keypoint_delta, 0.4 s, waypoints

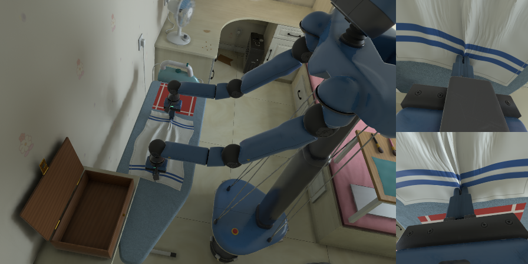R 2 1144 1092, 0 100 0, -99 0 13, 3. L -49 1144 689, -1 100 0, 99 1 -12, 2. Base. Camera 2036, 10 75 65, 99 -14 0

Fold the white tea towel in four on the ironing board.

R502485500486500501495498499 L499484499489500501498499501 B500500500
